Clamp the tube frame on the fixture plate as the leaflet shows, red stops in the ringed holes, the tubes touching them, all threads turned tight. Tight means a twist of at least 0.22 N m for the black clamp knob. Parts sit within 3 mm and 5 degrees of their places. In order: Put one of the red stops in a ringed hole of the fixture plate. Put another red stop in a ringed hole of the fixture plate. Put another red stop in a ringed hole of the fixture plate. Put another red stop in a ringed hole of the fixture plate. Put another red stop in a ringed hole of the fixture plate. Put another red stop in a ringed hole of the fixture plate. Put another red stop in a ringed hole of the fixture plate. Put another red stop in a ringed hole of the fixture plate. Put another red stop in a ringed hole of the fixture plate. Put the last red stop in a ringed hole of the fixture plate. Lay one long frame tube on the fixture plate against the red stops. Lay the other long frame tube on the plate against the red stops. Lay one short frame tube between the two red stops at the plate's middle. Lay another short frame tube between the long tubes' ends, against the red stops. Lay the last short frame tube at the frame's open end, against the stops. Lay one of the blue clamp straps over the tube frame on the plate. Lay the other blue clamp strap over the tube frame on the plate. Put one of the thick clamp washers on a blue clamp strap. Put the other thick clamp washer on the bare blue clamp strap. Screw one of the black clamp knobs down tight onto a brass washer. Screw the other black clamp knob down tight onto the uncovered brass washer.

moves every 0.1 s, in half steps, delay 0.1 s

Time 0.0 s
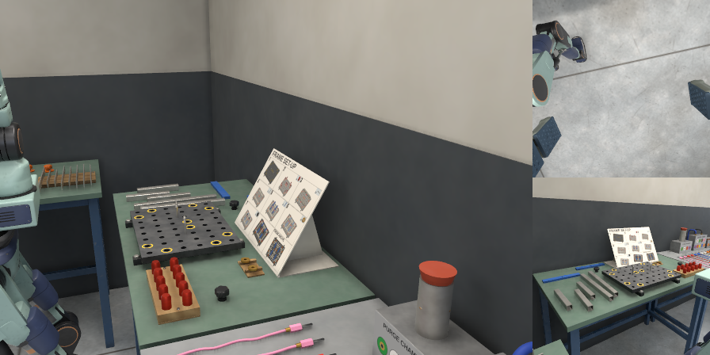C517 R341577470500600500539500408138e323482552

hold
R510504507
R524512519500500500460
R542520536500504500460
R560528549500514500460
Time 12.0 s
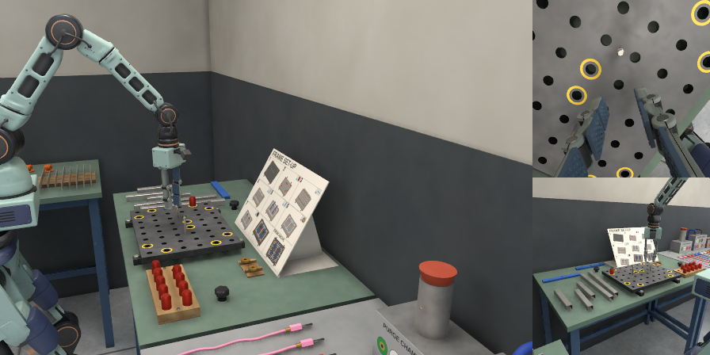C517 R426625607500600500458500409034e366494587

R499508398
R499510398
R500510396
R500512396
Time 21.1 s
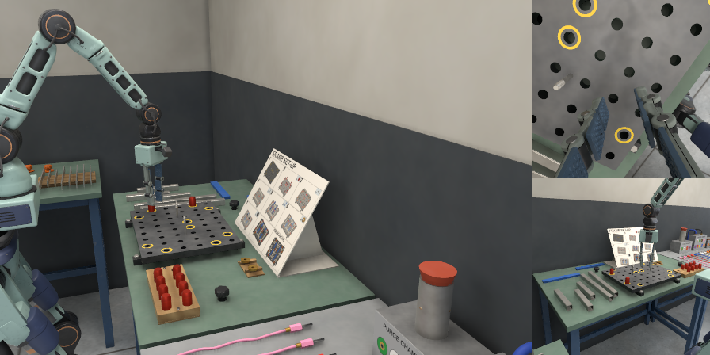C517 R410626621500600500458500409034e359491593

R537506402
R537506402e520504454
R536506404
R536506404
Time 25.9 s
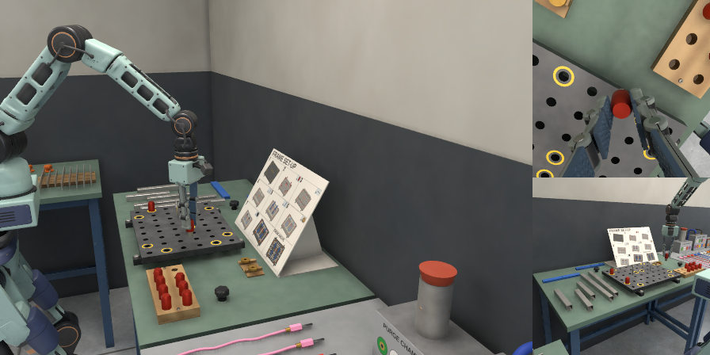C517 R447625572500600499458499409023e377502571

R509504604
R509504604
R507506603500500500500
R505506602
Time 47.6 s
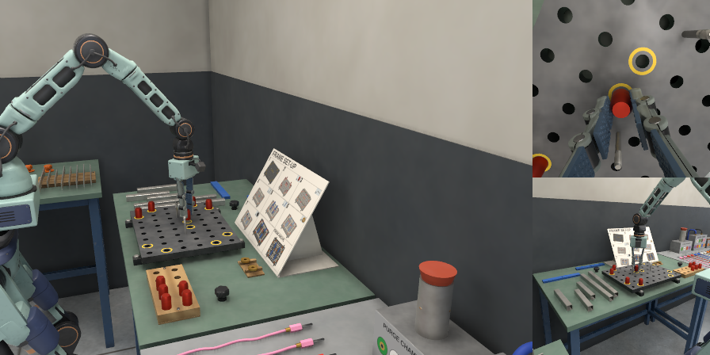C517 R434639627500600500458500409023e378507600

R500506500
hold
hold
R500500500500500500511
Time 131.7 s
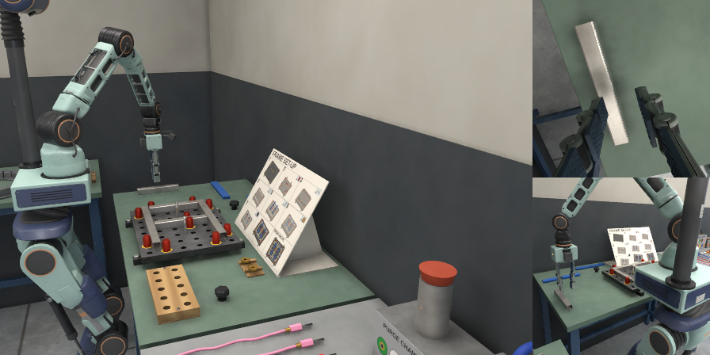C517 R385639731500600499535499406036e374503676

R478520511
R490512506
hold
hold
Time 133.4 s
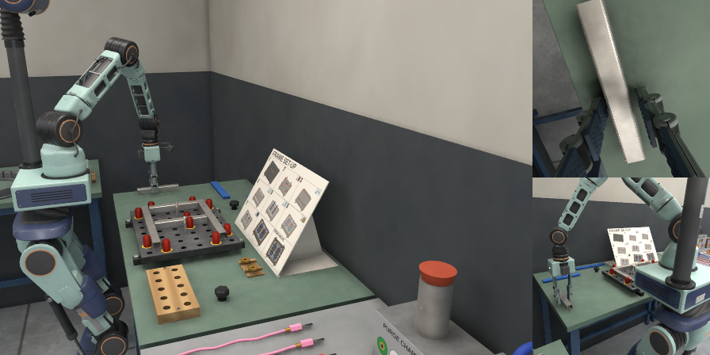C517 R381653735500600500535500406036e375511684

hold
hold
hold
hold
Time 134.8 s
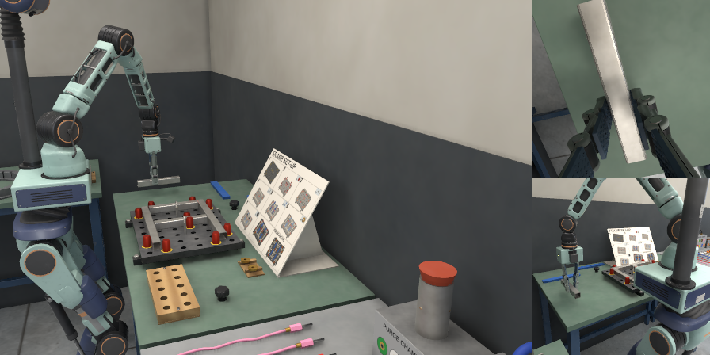C517 R385640723500600500536500407024e374500671

R539474403500502500500
R539476403
R540478401
R540480401
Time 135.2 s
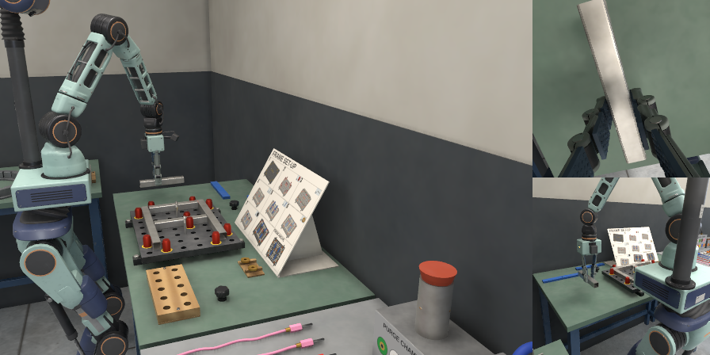C517 R394634702500600501536501407024e374492655

R540482401
R537480402
R537480402
R539480403
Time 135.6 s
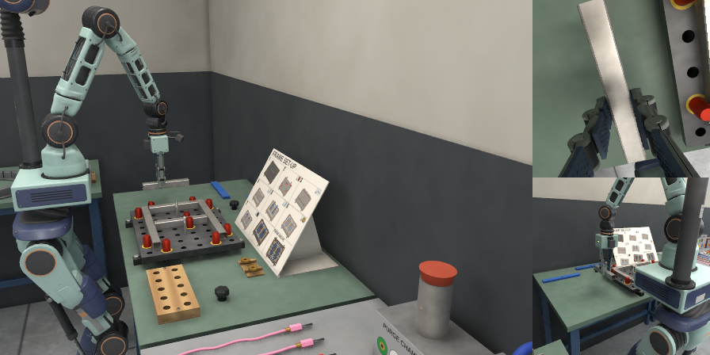C517 R402630680500600501536501407024e372486641

R539482403
R540482401
R540480401
R540480401e490494459
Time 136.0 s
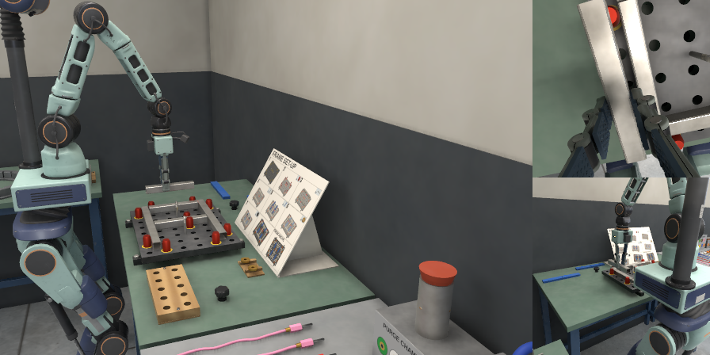C517 R411626659500600501535501406024e369484631

R537480402
R540480401
R537480402
R537480402
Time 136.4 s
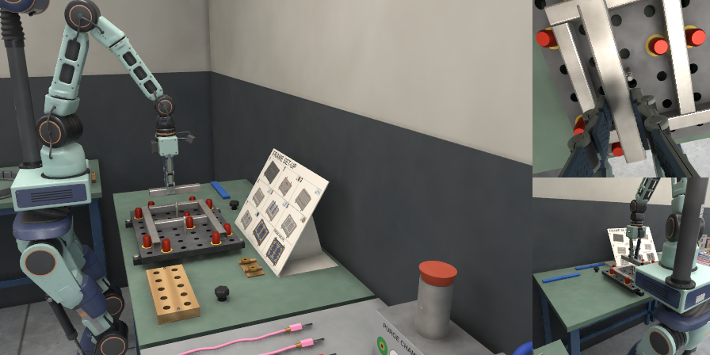C517 R419621637500600501535501406024e367483622

R538482400
R540484401
R540486401
R538494400
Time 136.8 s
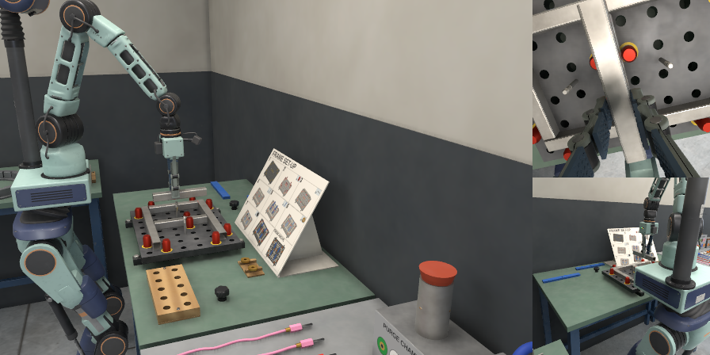C517 R428618615500600501535501406024e368483615

R538502400
R538518405
R534534414
R524548436
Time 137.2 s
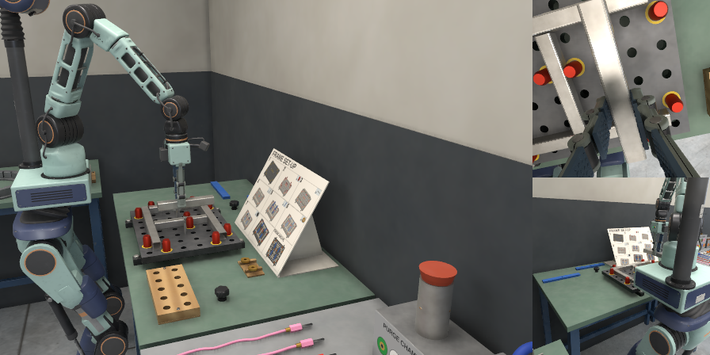C517 R436619593499600501535501406024e375488606

R515550463e535530467
R508544484e527522478
R503534495498500499500e519516490
R500518500e509508496
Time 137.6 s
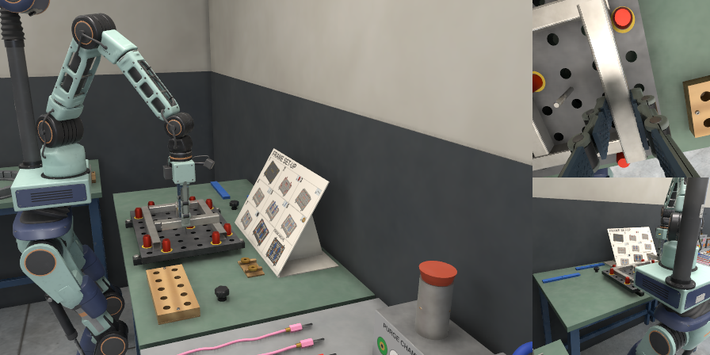C517 R440629583500600501535501406024e383494598

hold
hold
hold
R495506502
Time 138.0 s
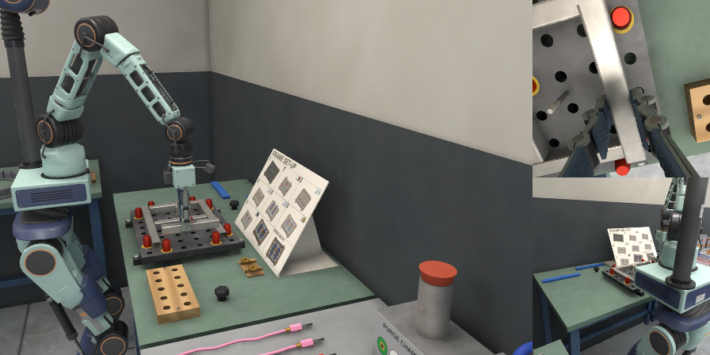C517 R440632583500600500535500406024e385495598

R489516503500502500500
R492524503
R499528502
R499528502
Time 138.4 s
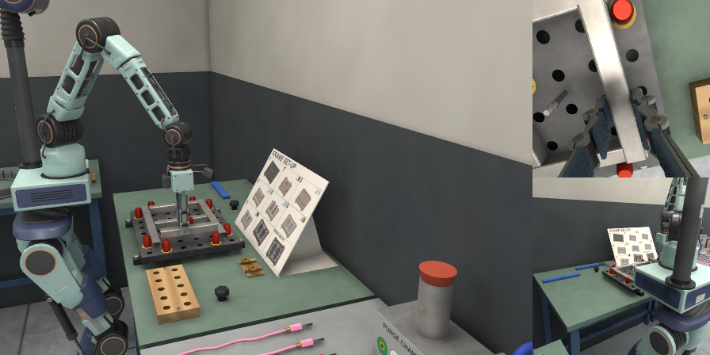C517 R439636584500600500535500406024e386496597

R500526500
R500522500
R500518500
R500510500
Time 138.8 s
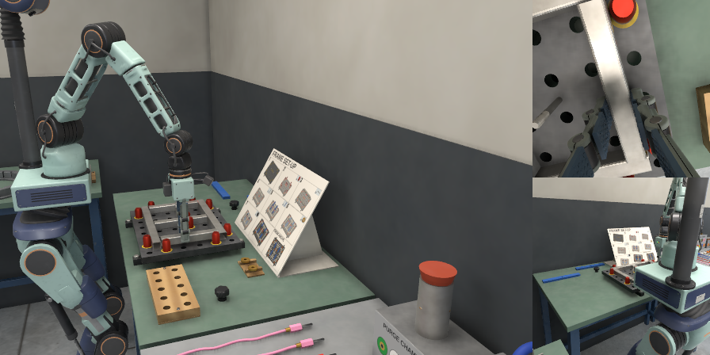C517 R439641584500600500534500406024e389500596

R501504498
R502502496
R502500496
R502500496
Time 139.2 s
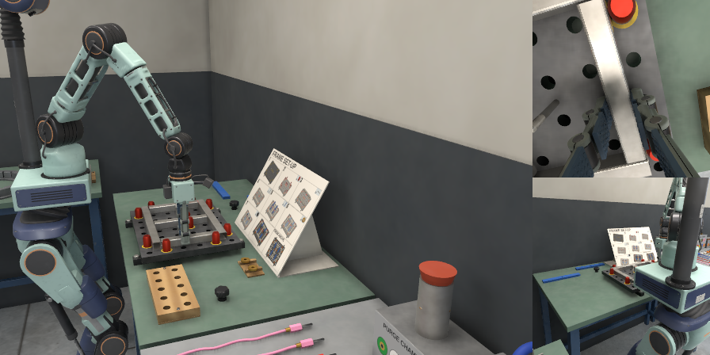C517 R439643583500600500535500406024e390501596

hold
hold
R501502498498500499512
hold
R501502498500500500500
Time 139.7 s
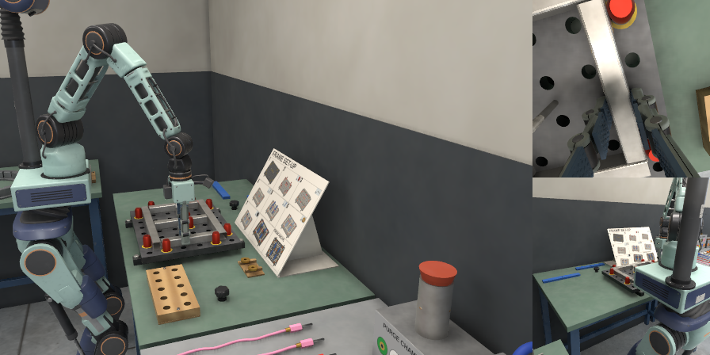C517 R439643583500600500535500406028e391501596

hold
R499488502
R499470502
R500448504500494500500
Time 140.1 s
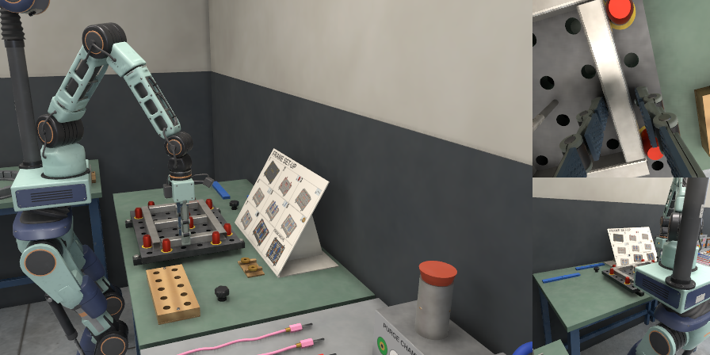C517 R439641583500600500535500406036e390500596

R502428510500484500500
R504426531500476500505
R511442562502470501500
R520466587501466503500
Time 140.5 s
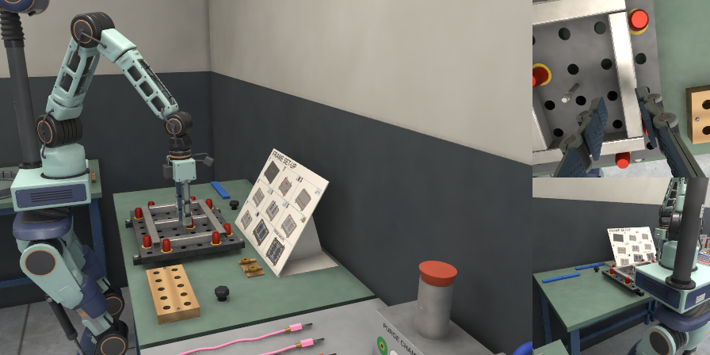C517 R440626588501600500547499412038e382493600

R526492597499464502500
R527510600500464500500
R529516601500464500500
R532516598500466500500
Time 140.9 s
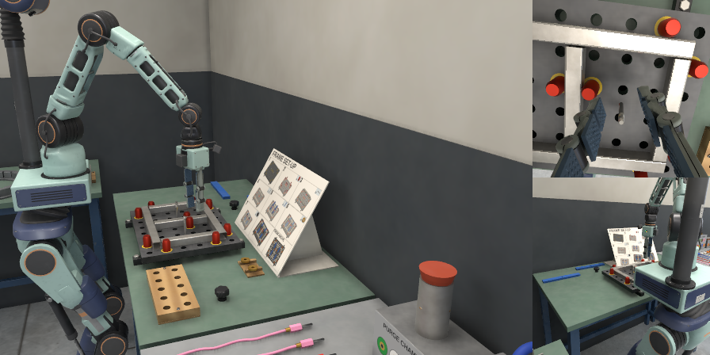C517 R446625609500600499569500428041e383492607

R534516599503466499500
R537516598503464499500
R540516597500464500500
R543518595500466500500
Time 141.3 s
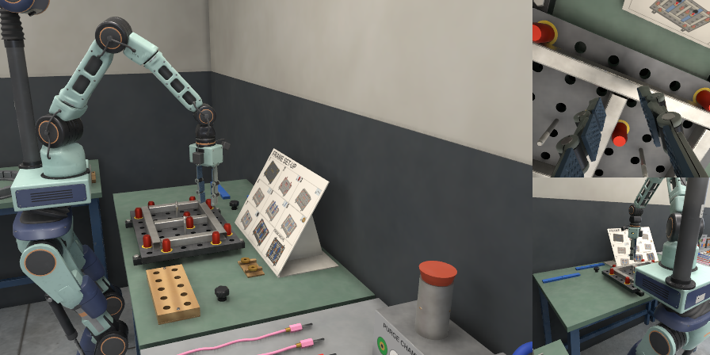C517 R453628631500600500586500449041e392497613

R546518594501466498500
R547516592501464498500
R548516590501464498500
R552516590501464498500
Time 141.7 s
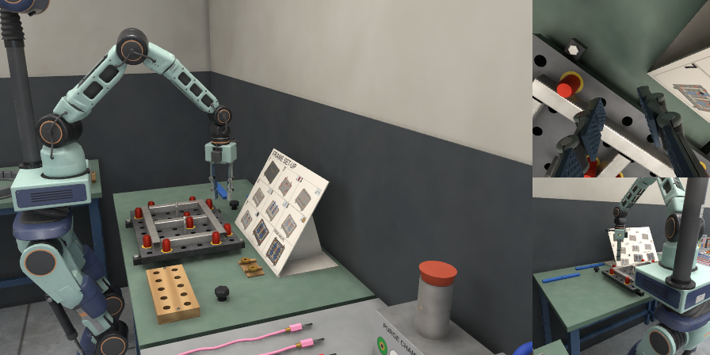C517 R464632651500600499597500474041e402505621

R555516589500464500500e549560532
R557518586500466500500e548566534
R559520582503466499500e543568543
R560520583501464498500e538574549
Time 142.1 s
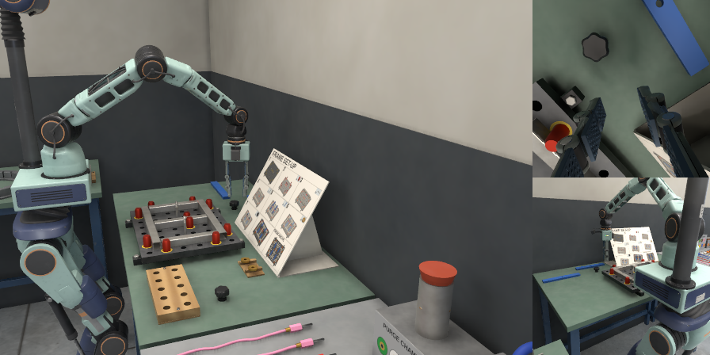C517 R476636671499600499600501501041e413518629

R560522579501466498500
R556524570501470498500
R547524556502474496500
R535522541502480496500
